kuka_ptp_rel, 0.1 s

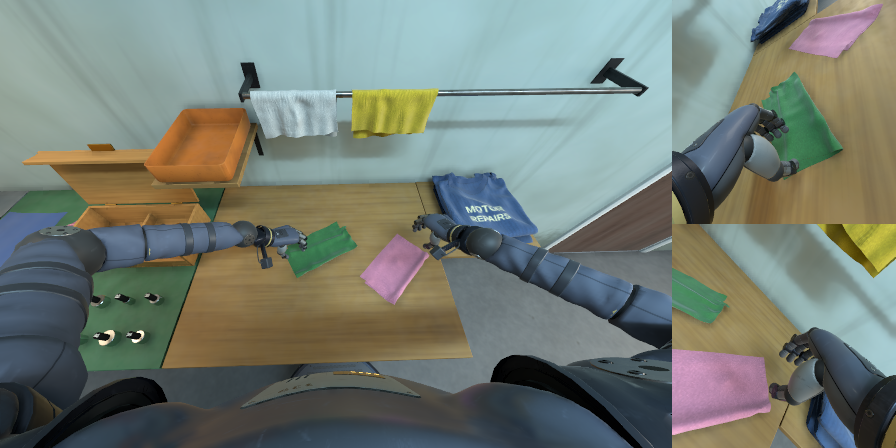R joints 17 67 -49 110 25 -30 44, 494 -298 942, 18 6 -98, 94 28 19, 45, tips 15 17 124, 21 77 126, 4 77 125, -12 77 122, -27 79 110. L joints 65 40 -111 85 85 -14 -19, 508 124 856, 3 -4 -100, -49 87 -5, 45, tips 15 -17 124, 21 -77 125, 4 -77 125, -12 -78 122, -28 -80 109. Torso joints 853. Base. Head -3 54. Camera 123 -4 1554, 58 -3 -81, -5 -100 0

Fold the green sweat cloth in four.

R: GRIP(45.8)
L: PTP_REL {A1 -0.38, A2 -0.31, A3 0.06, A4 -0.49, A5 0.19, A6 0.22, A7 -0.35}
L: GRIP(45.1)
